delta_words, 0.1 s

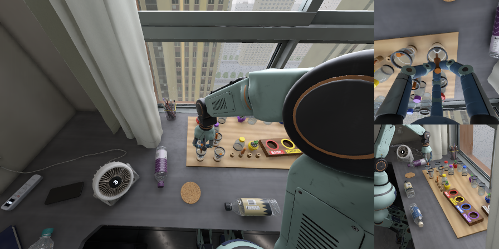R 78 542 346, 0 100 0, -80 0 61, 9, tips 0 -11 146, 13 7 146, -10 6 146. Base. Camera 691, 0 74 67, 100 0 0

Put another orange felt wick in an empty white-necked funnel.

R down 31 tipaway 0 close 9t500503499i495497498m505498497
